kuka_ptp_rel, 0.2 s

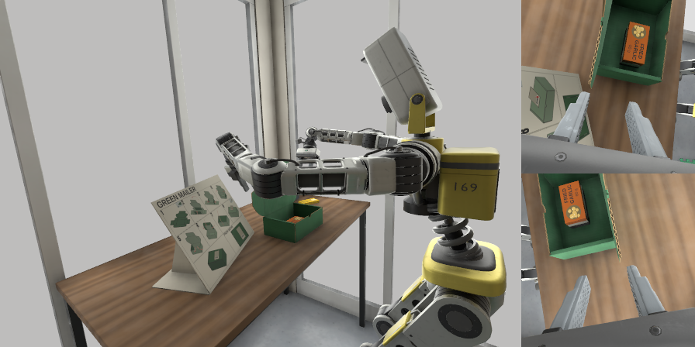R joints 98 37 -89 55 -61 90 -71, 571 -218 222, -1 47 -88, 100 2 0, 45. L joints 88 37 -68 63 -75 95 -60, 557 188 225, -1 -49 -87, -100 -1 1, 44. Torso joints 371. Base. Camera -85 850 438, 66 -74 -17, -75 -66 -7

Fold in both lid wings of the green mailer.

R: PTP_REL {A1 -1.30, A2 -2.58, A3 0.17, A4 -4.44, A5 0.04, A6 -0.27, A7 -2.28}
L: PTP_REL {A1 -0.35, A2 -2.67, A3 -0.50, A4 -5.19, A5 -1.06, A6 -0.96, A7 -2.92}
